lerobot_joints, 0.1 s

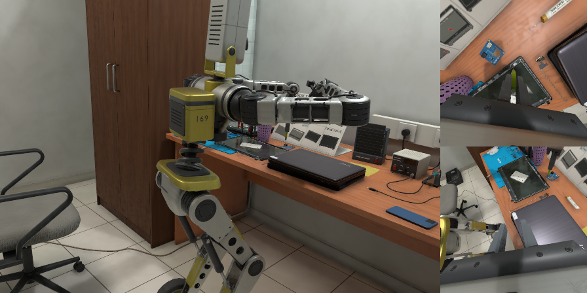R joints 98 54 -90 119 -60 54 -32, 379 -55 997, 0 71 -71, 100 0 0, 30. L joints 87 28 -88 54 -94 90 168, 588 242 870, -1 3 -100, -62 -79 -2, 10. Torso joints 342. Base. Camera -632 -1185 1320, 48 83 -29, 87 -49 4
{"right_j1.pos": 98.2, "right_j2.pos": 54.3, "right_j3.pos": -89.7, "right_j4.pos": 118.5, "right_j5.pos": -60.1, "right_j6.pos": 54.0, "right_j7.pos": -32.3, "right_grip.pos": 27, "left_j1.pos": 87.2, "left_j2.pos": 28.2, "left_j3.pos": -87.9, "left_j4.pos": 54.3, "left_j5.pos": -93.6, "left_j6.pos": 90.2, "left_j7.pos": 168.0, "left_grip.pos": 9, "t1.pos": 342.1, "forward.pos": 0.0, "left.pos": 0.0, "turn_left.pos": 0.0}

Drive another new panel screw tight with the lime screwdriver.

{"right_j1.pos": 98.2, "right_j2.pos": 54.3, "right_j3.pos": -89.7, "right_j4.pos": 118.5, "right_j5.pos": -60.1, "right_j6.pos": 54.0, "right_j7.pos": -32.3, "right_grip.pos": 27, "left_j1.pos": 86.7, "left_j2.pos": 28.4, "left_j3.pos": -88.0, "left_j4.pos": 55.0, "left_j5.pos": -93.8, "left_j6.pos": 89.7, "left_j7.pos": 168.1, "left_grip.pos": 0, "t1.pos": 342.1, "forward.pos": 0.0, "left.pos": 0.0, "turn_left.pos": 0.0}
